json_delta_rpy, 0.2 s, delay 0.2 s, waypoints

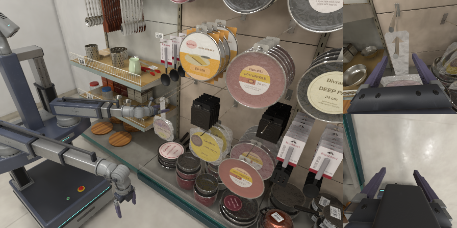R 755 23 575, 0 0 -100, 0 -100 0, 80. L 470 640 736, 0 95 -32, 100 0 0, 70. Camera 1313 -342 1517, -52 66 -54, 79 62 0

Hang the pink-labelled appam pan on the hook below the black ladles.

{"right": {"position": {"x": -0.3, "y": -0.5, "z": 0.1}}, "left": {"position": {"x": -0.3, "y": -39.9, "z": -0.5}, "rotation": {"roll": 0.8, "pitch": 0.0, "yaw": 0.0}, "grip": 1.00}}
